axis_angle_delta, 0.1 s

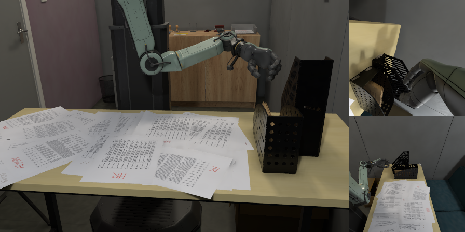R 174 528 196, 95 2 -30, -3 100 -4, 27, tips 19 33 149, 27 79 150, 5 79 150, -16 80 146. Camera 1379 356 515, -92 -13 -37, -13 99 -3

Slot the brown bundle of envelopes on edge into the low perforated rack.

done
